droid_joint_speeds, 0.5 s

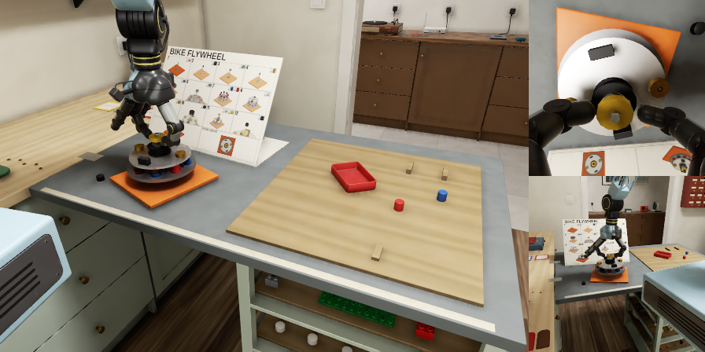R joints 5 37 14 110 -10 33 -53, 681 83 113, 2 5 -100, 36 93 5, 45, tips 0 -36 158, 30 125 157, 0 33 160, -30 123 158. Torso joints 548. Camera -69 -413 474, 84 25 -48, 28 -96 -2

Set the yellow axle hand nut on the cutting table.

[0.01, 0.00, 0.01, 0.00, 0.00, 0.01, -0.02, 0.87, 0.000, 0.015, 0.000, 0.000, 0.000, 0.000, 0.000, -0.018, 0.000, 0.000, 0.000, 0.000, 0.000]
